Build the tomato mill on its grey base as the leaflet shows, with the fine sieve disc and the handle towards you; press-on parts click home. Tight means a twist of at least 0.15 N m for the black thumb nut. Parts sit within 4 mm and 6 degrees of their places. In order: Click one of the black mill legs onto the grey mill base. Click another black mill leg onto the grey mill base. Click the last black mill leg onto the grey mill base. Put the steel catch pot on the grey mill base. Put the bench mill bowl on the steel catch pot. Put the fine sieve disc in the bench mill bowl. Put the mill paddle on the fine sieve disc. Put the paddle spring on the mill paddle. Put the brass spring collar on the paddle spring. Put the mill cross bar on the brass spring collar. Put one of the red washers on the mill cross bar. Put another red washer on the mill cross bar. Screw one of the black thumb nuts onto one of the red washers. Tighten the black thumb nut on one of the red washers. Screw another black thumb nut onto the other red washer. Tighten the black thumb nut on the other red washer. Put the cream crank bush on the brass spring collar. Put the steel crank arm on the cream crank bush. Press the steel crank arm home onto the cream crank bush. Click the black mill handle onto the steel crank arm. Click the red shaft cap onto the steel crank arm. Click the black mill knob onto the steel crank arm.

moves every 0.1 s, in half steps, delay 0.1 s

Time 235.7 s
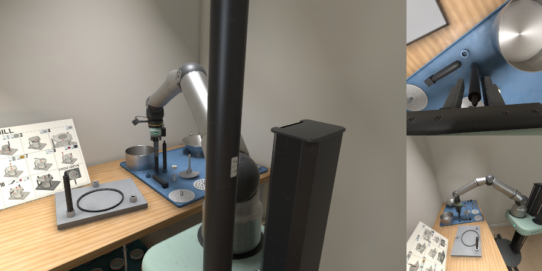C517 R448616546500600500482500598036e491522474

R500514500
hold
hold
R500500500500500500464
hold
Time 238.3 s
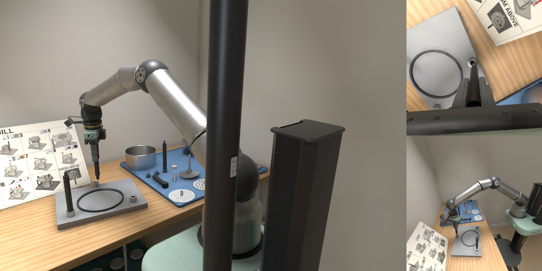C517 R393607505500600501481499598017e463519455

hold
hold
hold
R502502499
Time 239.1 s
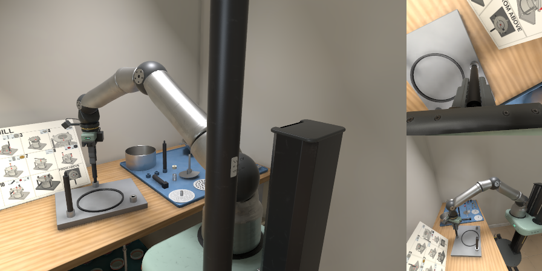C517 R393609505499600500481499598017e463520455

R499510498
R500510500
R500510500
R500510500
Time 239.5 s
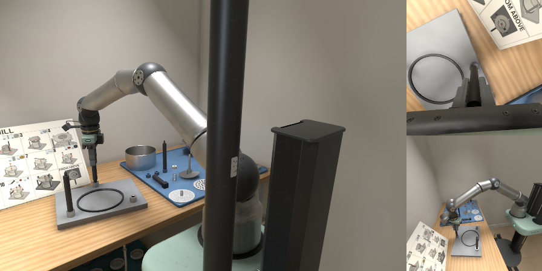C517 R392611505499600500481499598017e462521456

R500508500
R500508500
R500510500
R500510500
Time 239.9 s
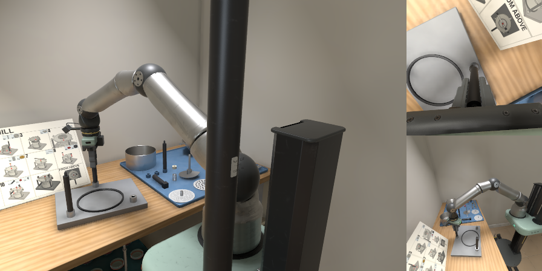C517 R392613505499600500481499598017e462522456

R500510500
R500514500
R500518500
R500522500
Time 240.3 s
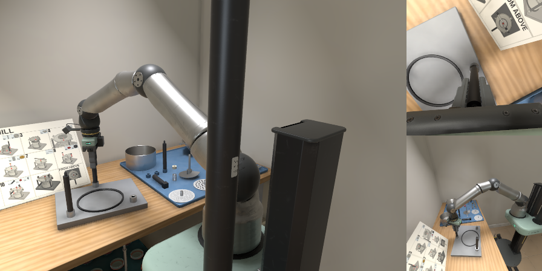C517 R392613505499600501481499598017e462522456

R502526499
R502526499
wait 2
R502520499
R502514499
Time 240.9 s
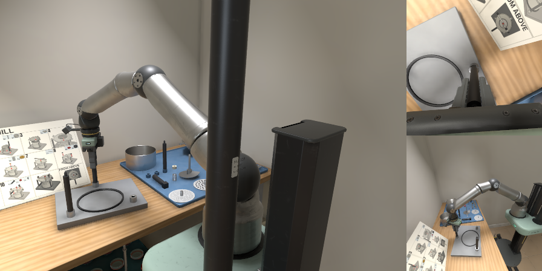C517 R392613505500600500481500598017e461522456

R502508499
R502502499
R502500499
R502500499500500500513
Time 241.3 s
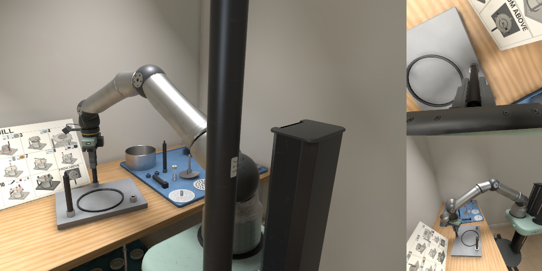C517 R392613505500600500481500598017e462522456

hold
hold
hold
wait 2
R500478500
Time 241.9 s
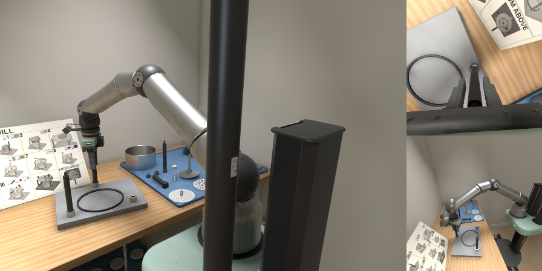C517 R392613505500600500481500598030e462522456

R500450500
R500426500
R503414501
R515424510
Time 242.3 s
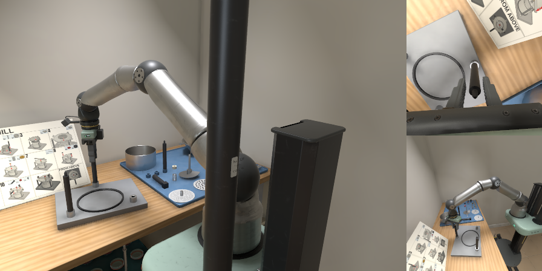C517 R393601505500600500481500598030e464516454

R531442522500500500506
R554466543
R575488556
R585500565
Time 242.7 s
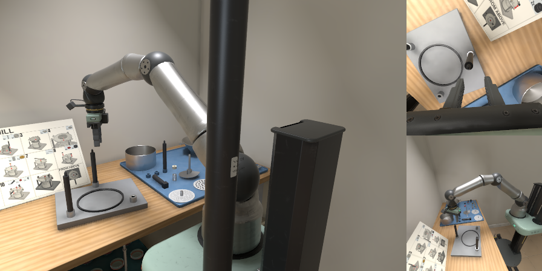C517 R402590512499600501481499598036e472511456

R585506565
R585508565
R585508565
R585508565
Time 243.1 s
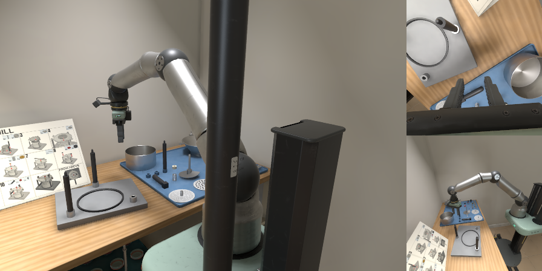C517 R421591526499600500481500598036e481510462

R585508565
R585508565
R584508563
R583510561
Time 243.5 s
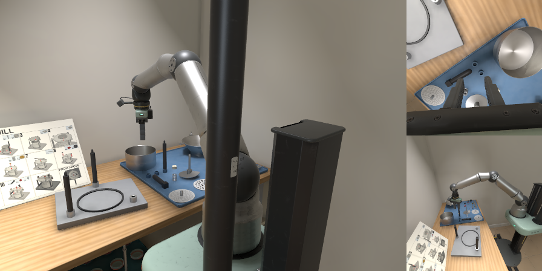C517 R440593541499600500481500598036e490513468

R576508558
R560506544
R540504530499500498500
R520502514
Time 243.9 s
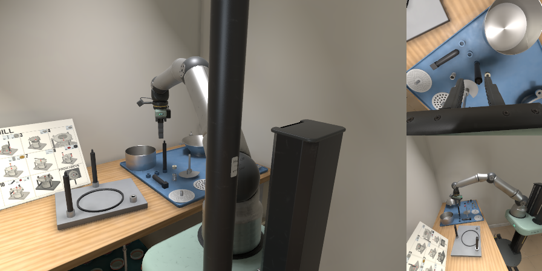C517 R455594552499600500481500598036e495517473

hold
hold
hold
R498512501
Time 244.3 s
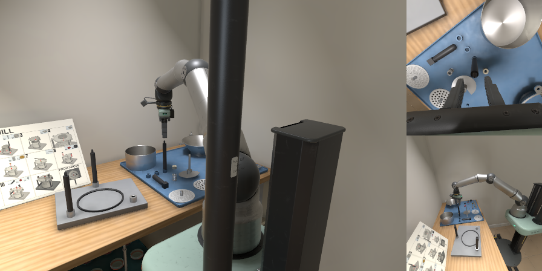C517 R457595553500600500481500598036e495518474

R500530500
R500558500
R500578500
R500580500
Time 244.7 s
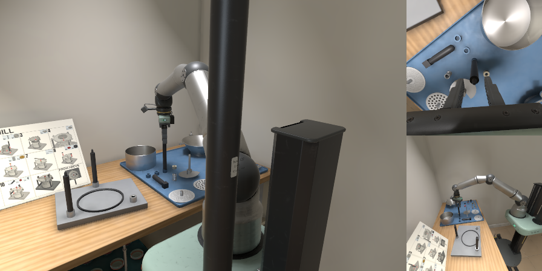C517 R457606553500600500481500598036e495521476

R500566500
R500548500
R500530500
R500514500
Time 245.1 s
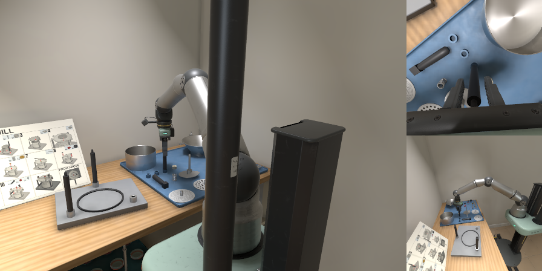C517 R457618553500600500481500598036e494526478

hold
hold
R500498500500500500464
hold
hold
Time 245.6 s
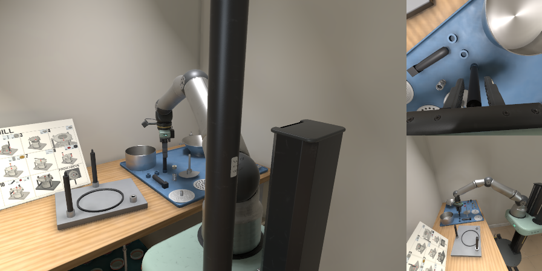C517 R457618553500600500481500598017e494526478

hold
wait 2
R498480497
R497456490
R492436470
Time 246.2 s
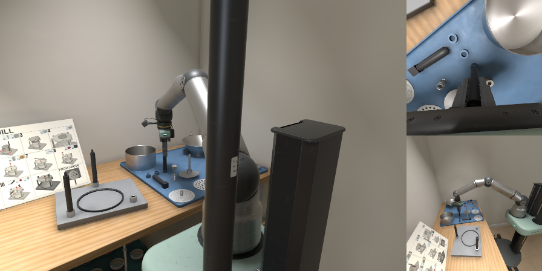C517 R457615553500600500481500598017e494523476

R487432448
R483444429
R478462413
R476478405500500500500
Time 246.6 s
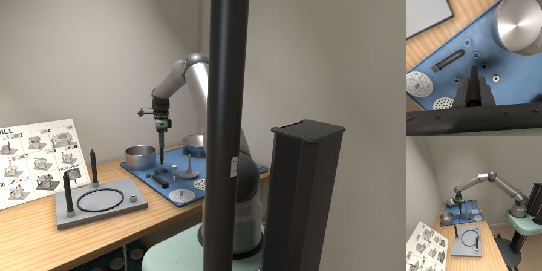C517 R453602540500600500481500598017e495507465

R475488404
R475498404
R476504401
R476510401
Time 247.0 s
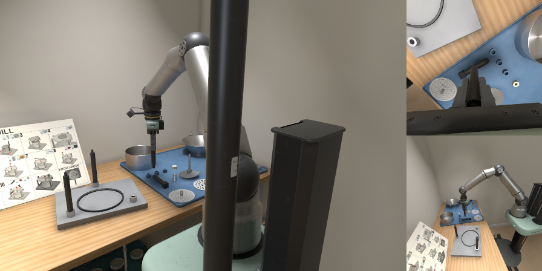C517 R448600518500600501481499598017e495496453

R475512404
R475514404
R476516405
R477516407
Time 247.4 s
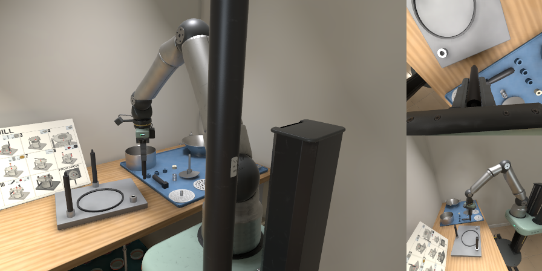C517 R442603496500600501481499598017e493490443

R479514415
R484512435
R489508456
R494504478
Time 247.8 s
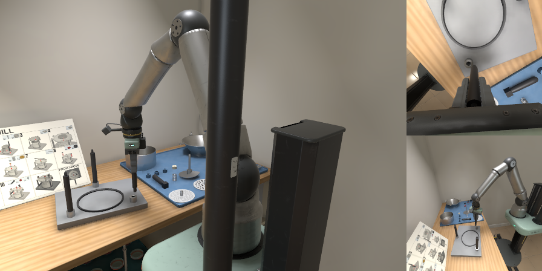C517 R438606480500600500481500598017e491487437

R499500494
hold
hold
hold
R501504502
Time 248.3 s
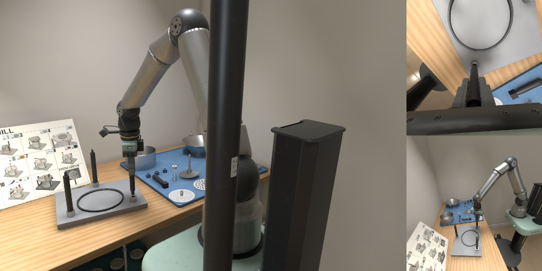C517 R438607478500600500481500598017e491487437

R501508502
R500510500
R500510500
R500510500
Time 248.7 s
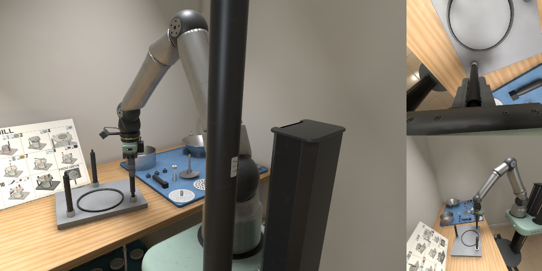C517 R438609478500600500481500598017e490488438

R500510500
R500510500
R500510500
R500508500500502500500
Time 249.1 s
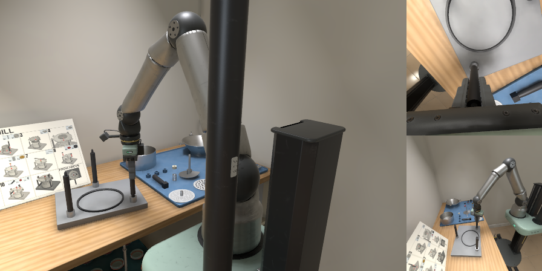C517 R438611478500600500481500598017e489489439

R500508500
R500510500
R500510500
R500510500
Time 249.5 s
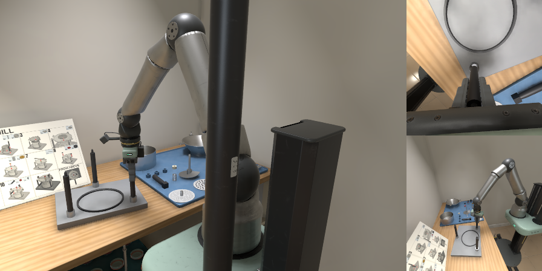C517 R438613478500600500482500598017e489489440

R500512500
R500516500
R500520500
R500522500
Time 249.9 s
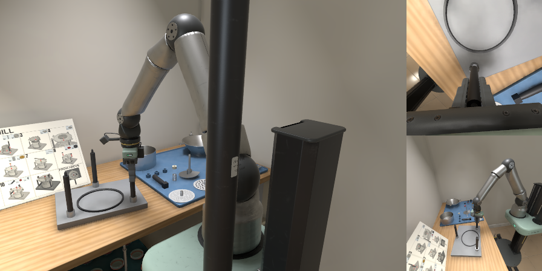C517 R438613478500600500482500598017e488490440

R500526500
R500528500
R498502501
hold
hold
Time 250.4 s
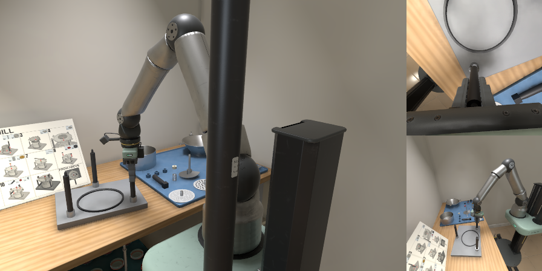C517 R438613478500600500482500598017e488490440

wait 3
R500502500
hold
hold
R500502500500500500513
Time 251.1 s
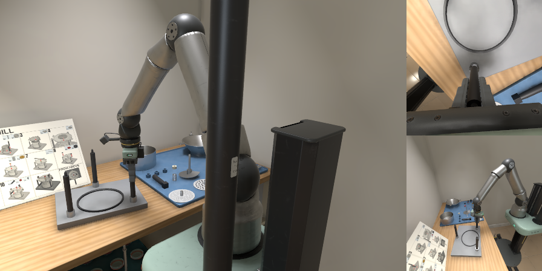C517 R438613478500600500482500598017e488490440

hold
hold
hold
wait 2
R500476500
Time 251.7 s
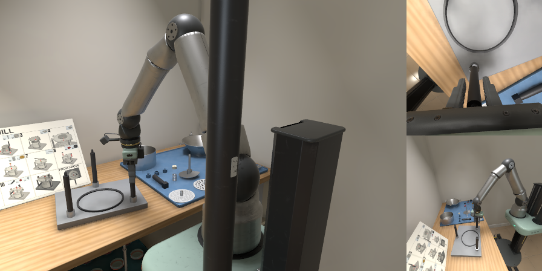C517 R438613478500600500482500598030e488490440

R500450500
R501426502
R498410508
R496414530500498500500
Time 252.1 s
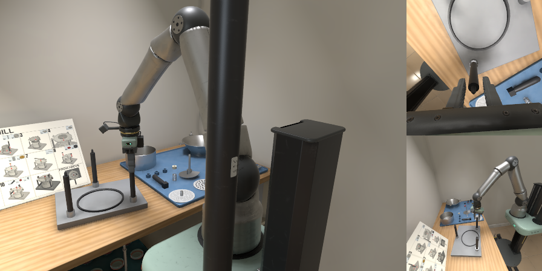C517 R438598479500600500482500598030e494484433

R497432555500496500506
R493460580500494500500
R491486597500494500500
R490510604500494500500
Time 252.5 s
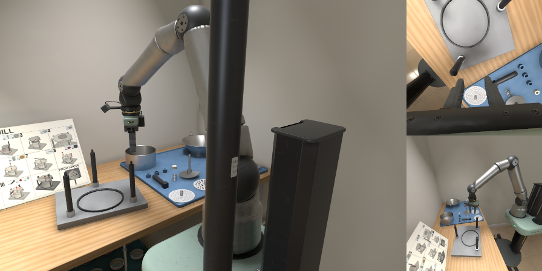C517 R436588495500600500478500598036e494487439

R490524604500494500500
R490530600500492500500
R489536598500494500500
R491540597500494500500
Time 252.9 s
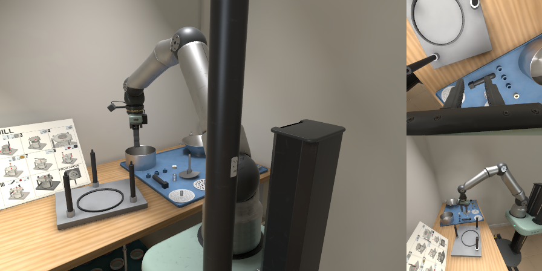C517 R434594518500600499473501596036e489500455

R491542597501494502500
R491544597503494501500
R491544597503494501500
R491542593501494502500
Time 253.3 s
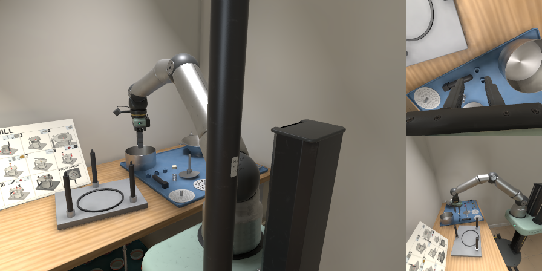C517 R432603540500600500468500595036e484519470

R492538587500494500500
R492530567502496499500
R492522543503498501500
R498510522
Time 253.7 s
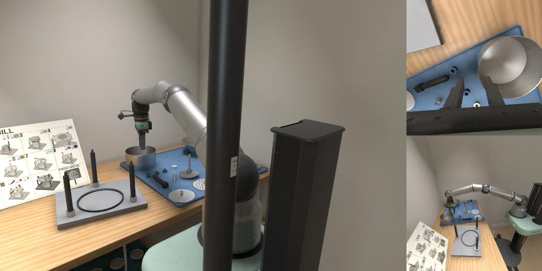C517 R430610555500600500465500594036e478542478

R499504507
hold
hold
R500508500
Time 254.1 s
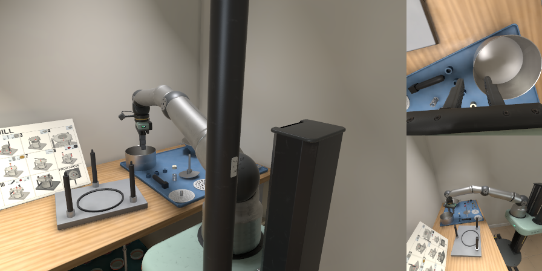C517 R430610556500600500465500594036e478544479

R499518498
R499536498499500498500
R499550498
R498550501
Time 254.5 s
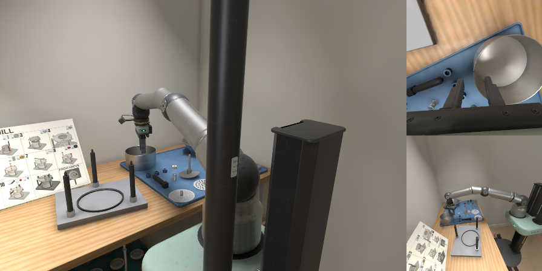C517 R430618555500600500465500594036e477547479

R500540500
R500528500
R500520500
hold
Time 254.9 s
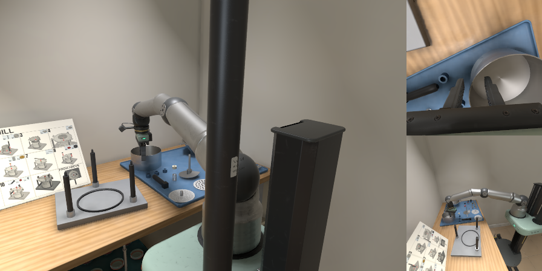C517 R430625555500600500465500594036e477550480

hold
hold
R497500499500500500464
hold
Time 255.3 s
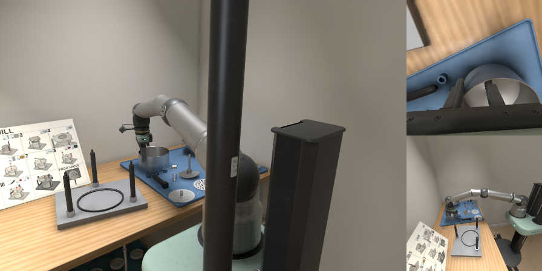C517 R430625556500600500465500594036e477550480

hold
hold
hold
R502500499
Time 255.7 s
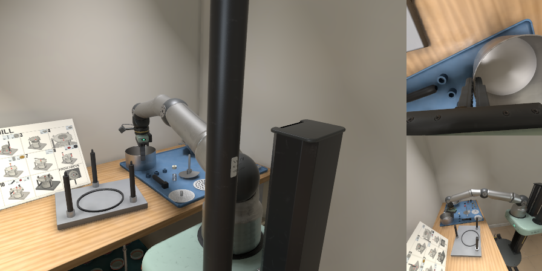C517 R430625555500600500465500594005e477550480

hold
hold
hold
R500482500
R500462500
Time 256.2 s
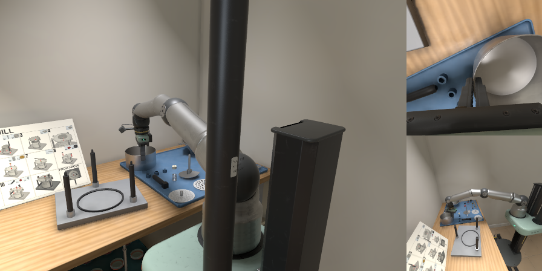C517 R430625555500600500465500594004e477550480

R498438497
R498420488
R493410472
R490410455
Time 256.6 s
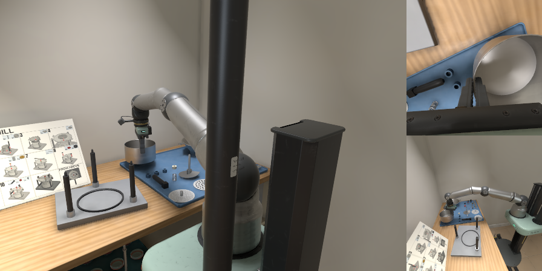C517 R430611553501600499465501594004e478538477

R486418439
R485426428
R485434421
R485440417501502502500
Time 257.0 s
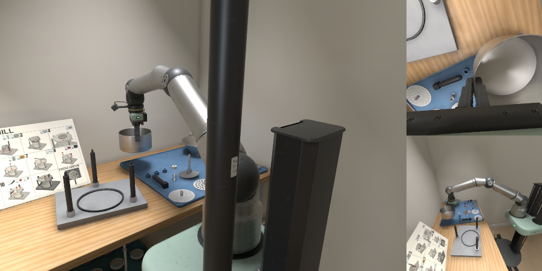C517 R427594539500600499465501594004e481516467

R485446412
R484452410
R483456409
R482458407502502499500
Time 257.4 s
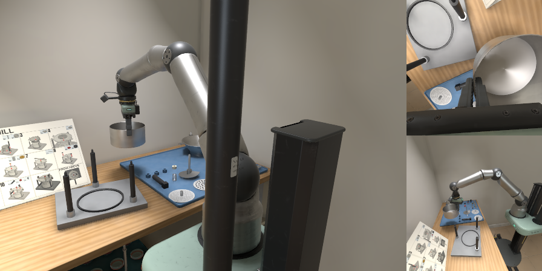C517 R423583519500600499466501594004e484501453

R481462405
R481466405
R481468405
R481472402501502502500
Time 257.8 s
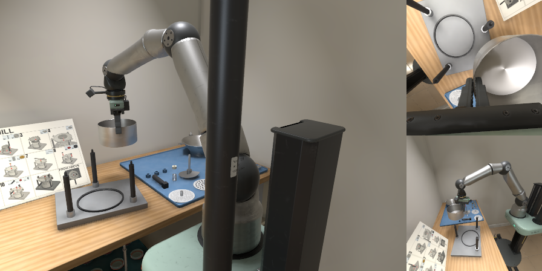C517 R419575497501600500467500594004e487491440

R480480401
R481490402
R482506407500500500500
R484522415
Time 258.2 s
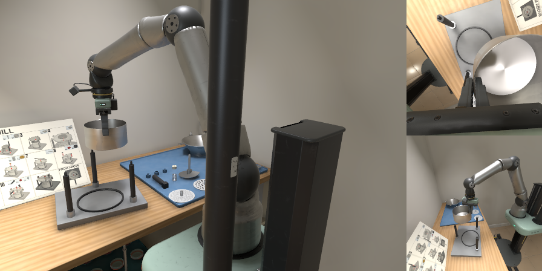C517 R415572475500600500468500595004e489485429

R488542433
R492560454
R495580475
R498594492
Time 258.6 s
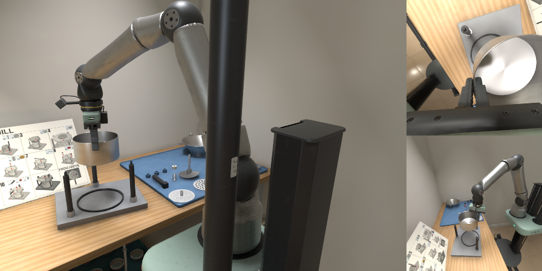C517 R413583462500600499468501595004e485486428

R500598500
R500596500
R500584500503502501500
R500568500
